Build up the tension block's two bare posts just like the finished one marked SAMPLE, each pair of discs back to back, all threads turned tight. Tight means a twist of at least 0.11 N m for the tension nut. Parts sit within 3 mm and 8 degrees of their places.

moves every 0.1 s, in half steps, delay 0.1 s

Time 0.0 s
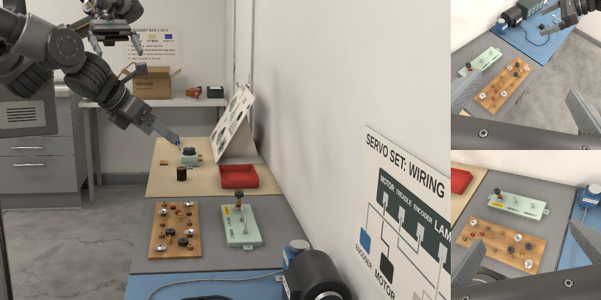C517 R466571516562568539557495418110e376492460 L427532599543558431415500447110e411499706

hold
R500494500 L500494500
R500480500e499480502 L500480500e500480500
R500464500e500464500 L500464500e500464500
R498456499e501456498 L498456501e500456500
R498462501e503460497 L498462501e502460501
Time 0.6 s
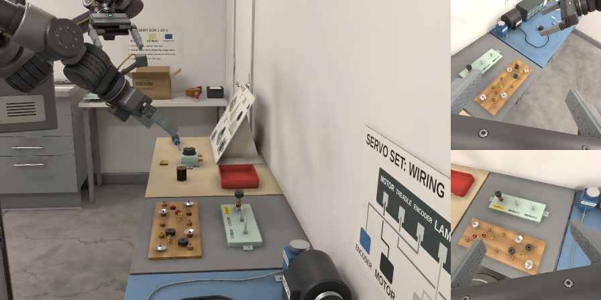C517 R466564516562568539557495418110e375486460 L427526599543558431415500447110e411493706

R499474502e502472499 L500474500e502472501
hold
hold
L500498500
hold
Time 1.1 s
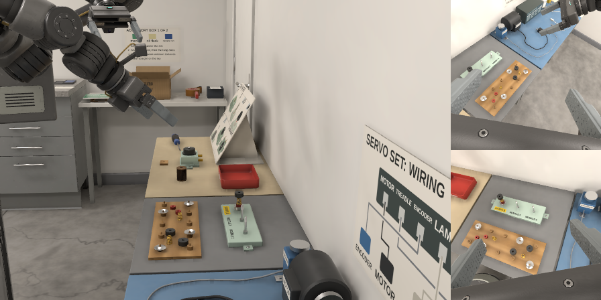C517 R466561516562568539557495418110e376482460 L427523599543558431415500447110e411489705

R498498499
R501500502500500500460
R510508511501498498460e521500497
R520520524503496495460e545506495
R530534541506494493460e568528487
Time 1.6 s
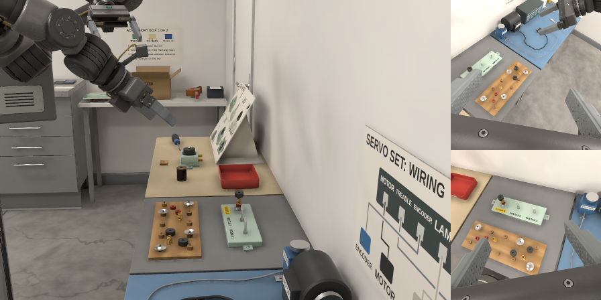C517 R467563519563567540558494419082e381483460 L427522599543558431415500447110e411489705

R540548558507494489460e588566474
R548562575508494488473
R549576588509496488500
R545582595509496490500
R537586601508498492500
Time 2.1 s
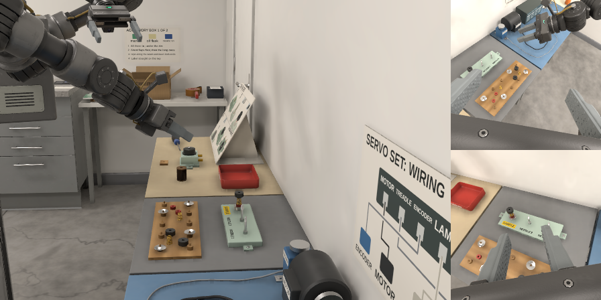C517 R480581539566557548562495421040e408512454 L427522598543558431415500447110e411489705

R528588605506500493500
R519590607505502495500
R511592606
R503594604502502501500
R493594602501502502500
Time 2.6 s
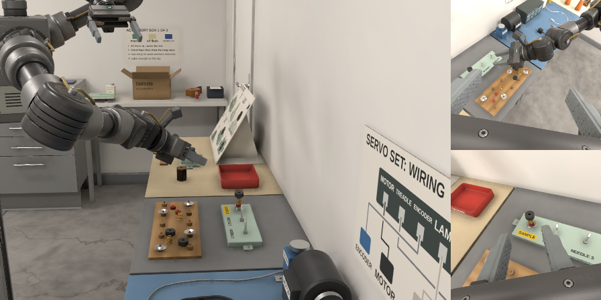C517 R485605566568553550561496421040e428556466 L427522599543558431415500447110e411489705

R481594602501500504500
R468592597498500506500e499634587
R461584585498500506500e486614581
R463574567498500506500
R471562546498500506500
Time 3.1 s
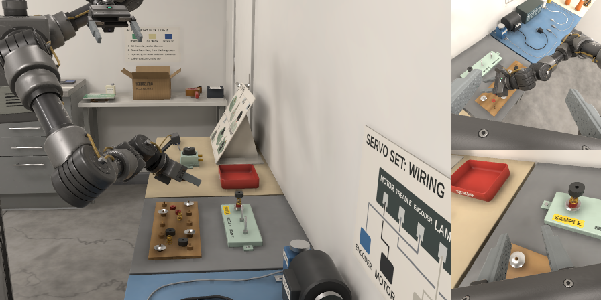C517 R477628589566557550561499421040e428588486 L427522599543558431415500447110e411489705

R483548524
R494530509499498502500
R499514502
hold
hold
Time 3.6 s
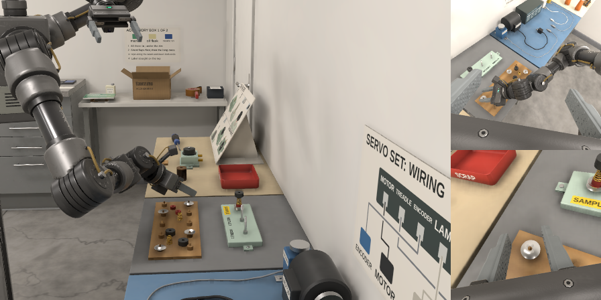C517 R475635593564558550561500421040e425593490 L427522599543558431415500447110e411489705

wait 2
R499510502
R501522502499502502500
R501528502
R499526502
R498526499
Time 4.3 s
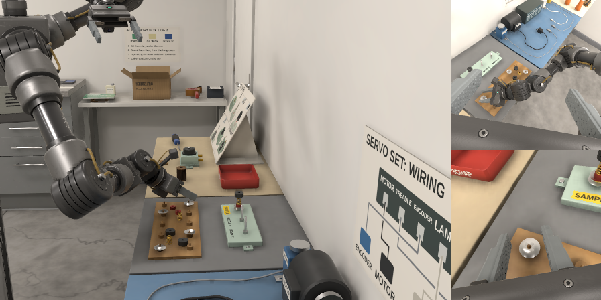C517 R476640593564559549561500421040e424595492 L427522599543558431415500447110e411489705

R498522499
R500514500
R500504500
hold
R500500500500500500484
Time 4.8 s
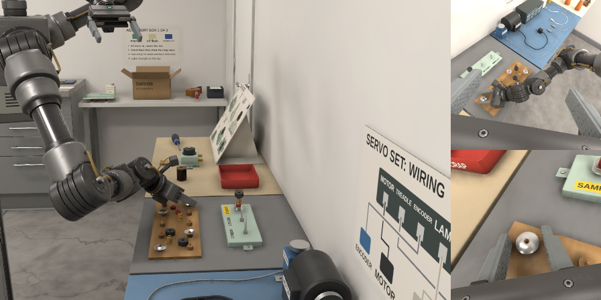C517 R475643593564559549561500421040e423596492 L427522599543558431415500447110e411489705

R500500500
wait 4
R500500500500500500495
hold
hold
R500488500
R500474500
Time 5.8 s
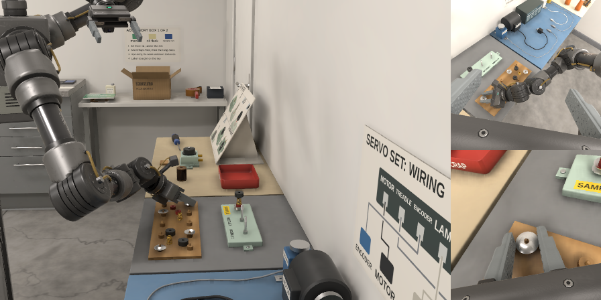C517 R475643593564559549561500421029e424596492 L427522599543558431415500447110e411489705

R505454495500502500500
R516440486500506500500
R545434464500514500500
R571440443500520500500
R586460428500524500500
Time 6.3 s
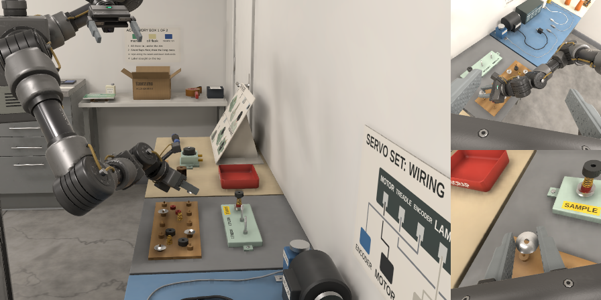C517 R482629588568559544555500416029e430587487 L427522599543558431415500447110e411489705

R594480420500526500500
R597492418498526499500
R594498420498526499500
R580502433500520500500
R562506446500514500500
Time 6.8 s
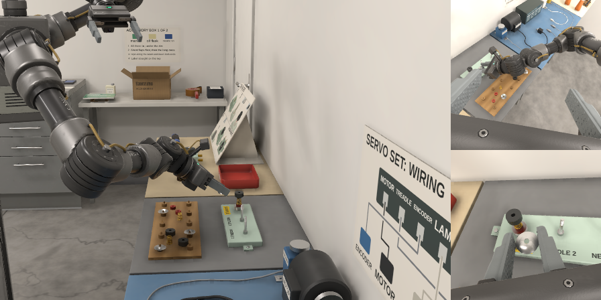C517 R507626567576559527534500406029e434577482 L427522599543558431415500447110e411489705

R540510467
R519514482
R506510493
hold
hold
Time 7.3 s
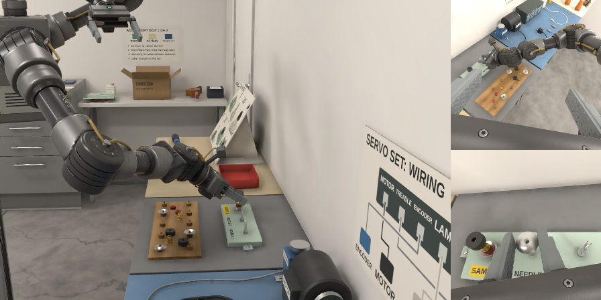C517 R514628560577559524530500405029e435576481 L427522599543558431415500447110e411489705

hold
R500500500
R502502501
R503506503
R503508503
R503506503
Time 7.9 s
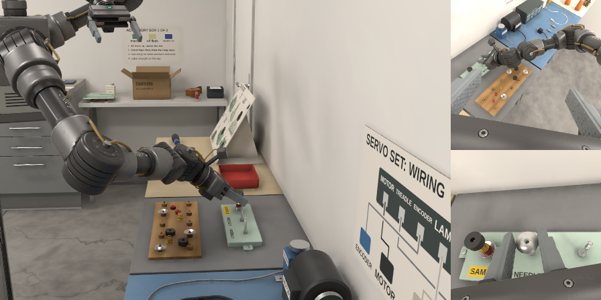C517 R515629561577559524530500405029e435577482 L427522599543558431415500447110e411489705

R503506503
R503508503
R502508501
R500510500
R500510500
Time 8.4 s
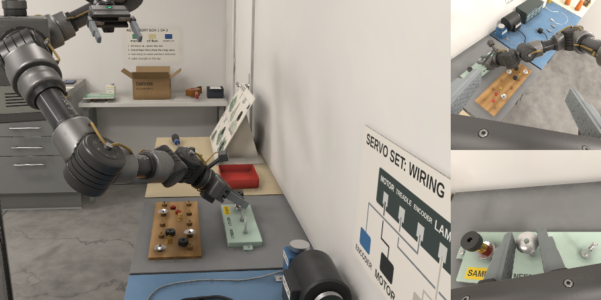C517 R515632561577559524530500405029e435578483 L427522599543558431415500447110e411489705

R500510500
R500510500
R500512500
R500512500
R499510502
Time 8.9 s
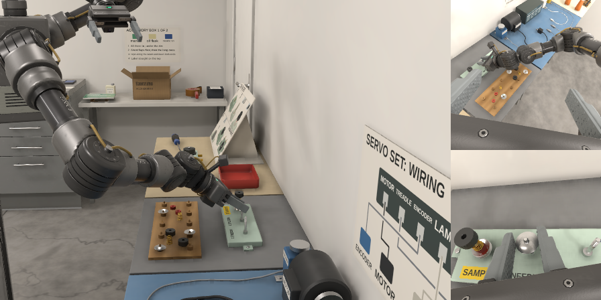C517 R516635561577559524530500405029e434580484 L427522599543558431415500447110e411489705

R500510500
R500512500
R500512500
R500510500
R500510500
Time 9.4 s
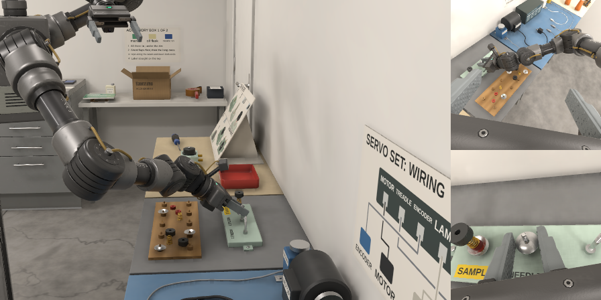C517 R516638561577559524530500405029e434581485 L427522599543558431415500447110e411489705

R500512500
R500512500
R499510502
R499510502
R500512500
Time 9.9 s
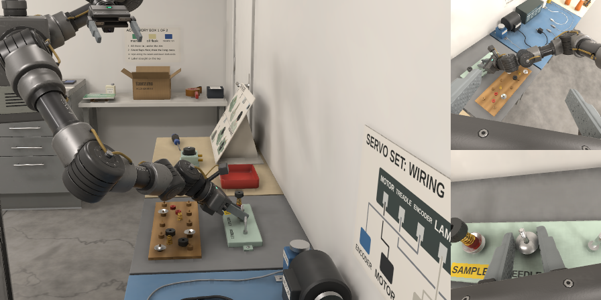C517 R515641561577559524530500405029e433583486 L427522599543558431415500447110e411489705

R500510500500500500513
hold
hold
hold
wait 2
R490492497
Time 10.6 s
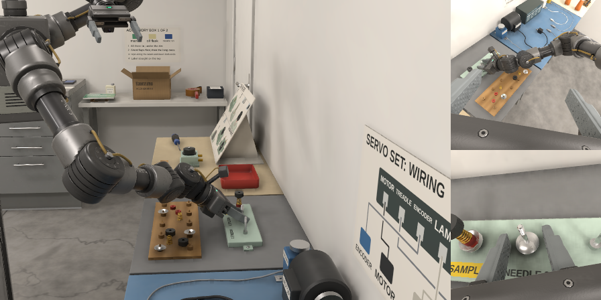C517 R515642561577559524530500405042e433583486 L427522599543558431415500447110e411489705

R477482494
R455472492500498500500
R435466497499490502497
R412472511499478502500
R393480527499466502500
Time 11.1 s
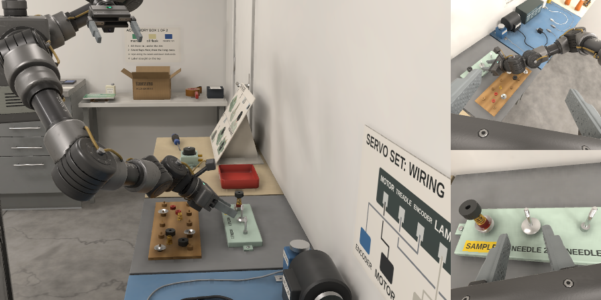C517 R502635561574560530537500407039e429577478 L427522599543558431415500447110e411489705

R385486535499458504500
R384488537499458504500
R382492539499458504500e484474473
R386494538499458502500e489480480
R397502535499464502500
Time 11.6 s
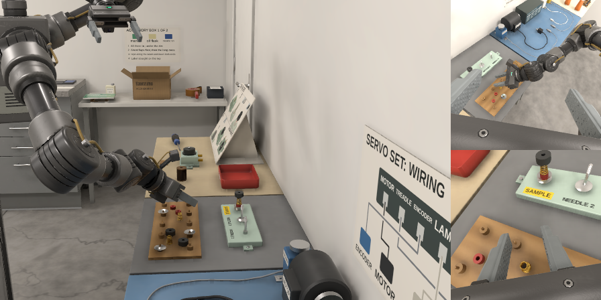C517 R471632570557562554569500427039e424571470 L427522599543558431415500447110e411489705

R414512528499472502500
R443520518499482502500
R470522511
R489516503
hold
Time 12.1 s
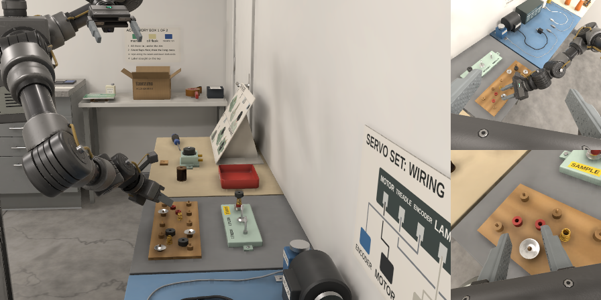C517 R458636574548563561578500437039e421574470 L427522599543558431415500447110e411489705

hold
hold
R500512500
R500522500
R500528500
R500526500
